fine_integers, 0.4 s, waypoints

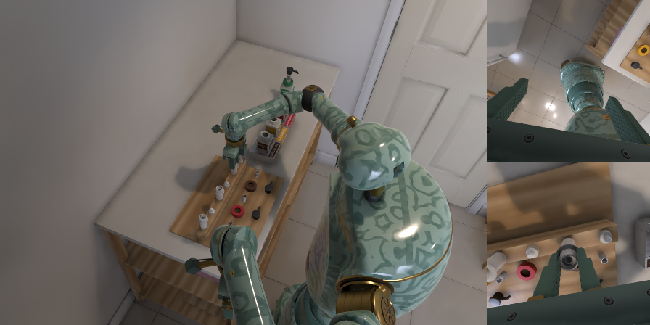R 444 -371 129, 0 0 -100, -24 -97 0, 23. L 350 218 408, 0 0 -100, 0 -100 0, 110. Base. Camera 300 562 1292, 7 -63 -77, -99 -15 3
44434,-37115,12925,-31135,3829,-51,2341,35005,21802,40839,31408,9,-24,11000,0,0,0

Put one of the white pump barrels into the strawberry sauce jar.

44439,-37073,17968,-31140,3833,-63,1858,34993,21787,40845,31407,8,-25,11000,-4,-8,-2
